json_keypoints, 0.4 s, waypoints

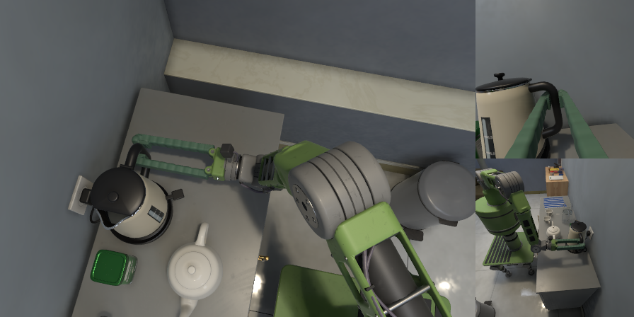R 728 -426 1006, 100 1 -4, 1 -100 2, 19. Camera 441 -187 1900, 5 -28 -96, -98 -20 1
{"arm": {"points": [607.7, -427.4, 1010.0, 727.4, -406.6, 1005.2, 727.8, -446.0, 1005.9]}}

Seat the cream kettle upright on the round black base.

{"arm": {"points": [609.6, -425.0, 1012.1, 729.4, -413.4, 1008.8, 729.6, -433.4, 1008.0]}}
